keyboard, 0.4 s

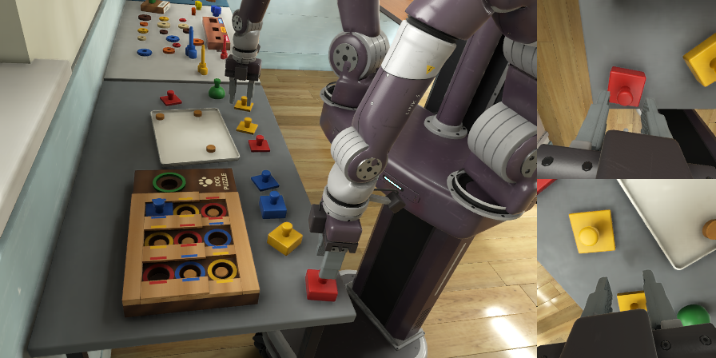R -17 543 1097, 0 100 -2, -99 1 13, 40. L 165 525 479, 0 100 0, -1 0 100, 40. Base. Camera 603, 7 60 80, 99 -12 0

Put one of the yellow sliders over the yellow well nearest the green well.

R> d8 f5 w61 e2
